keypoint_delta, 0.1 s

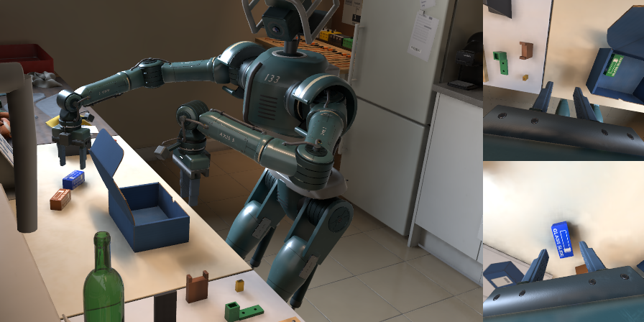R -493 766 1759, 0 100 0, 96 0 -26, 60. L -87 639 1306, -1 100 0, -48 0 88, 40. Base. Camera 1602, 2 38 92, 100 -6 0

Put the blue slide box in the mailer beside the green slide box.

R500533500506500498494500502 L500500500 B500500500
